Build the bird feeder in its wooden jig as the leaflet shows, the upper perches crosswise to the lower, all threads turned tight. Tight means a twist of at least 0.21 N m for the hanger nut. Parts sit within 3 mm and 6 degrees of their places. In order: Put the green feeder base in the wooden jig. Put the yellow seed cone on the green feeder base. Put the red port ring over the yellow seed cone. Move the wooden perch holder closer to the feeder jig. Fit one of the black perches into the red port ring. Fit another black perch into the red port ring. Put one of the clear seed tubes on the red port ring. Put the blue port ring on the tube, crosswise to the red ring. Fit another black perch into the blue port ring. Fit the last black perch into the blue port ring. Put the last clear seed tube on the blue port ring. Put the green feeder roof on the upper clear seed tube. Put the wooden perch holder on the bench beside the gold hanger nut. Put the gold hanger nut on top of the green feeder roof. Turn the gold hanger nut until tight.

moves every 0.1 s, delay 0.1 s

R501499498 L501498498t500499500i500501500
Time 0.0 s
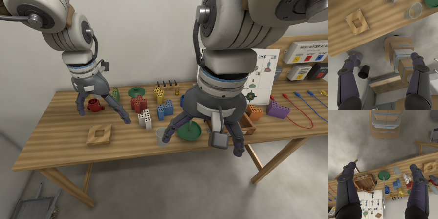C545 R518567294500600500403500523126t500426646i500574647e567487268 L454583329500600500597500477126t500575646i500426647e409496304 E513545

L505496502499496500500t500488500i500512500
L510493509497491501500
L517488518493480501500t500489500i500511500
L524483526488466500500t500493500i500511500
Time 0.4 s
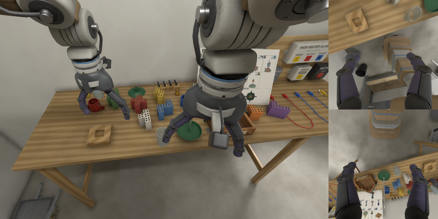C545 R518567294500600500403500523126t500426646i500574647e567487268 L458581333500600495600500490108t500562646i500438647e415496306 E513545

L528480529484456498500t500494500i500511500e551505512
L527481529484453495500t500495500i500511500e548508510
L525482527486453492500t500494500i500511500e533512509
L523484525487452490500t500493500i500511500e516517510
